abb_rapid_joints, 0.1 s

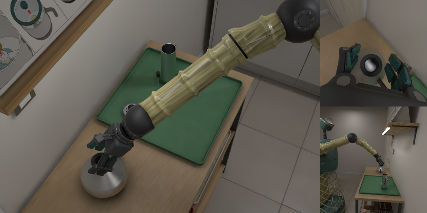R joints 116 -6 47 76 -73 -22 -145, 883 313 160, 45 45 -78, 70 -71 -1, 76. Torso joints 674. Camera 382 655 1223, 35 -47 -81, -81 -59 -1
MoveAbsJ [115.8,-6.2,46.9,76.4,-72.6,-21.7,-144.6], vmax, fine, tool0;
g_MoveTo 76.4;
Set_torso [673.8];

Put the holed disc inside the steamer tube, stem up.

MoveAbsJ [116.8,-5.1,47.8,77.1,-71.8,-22.5,-145.7], vmax, fine, tool0;
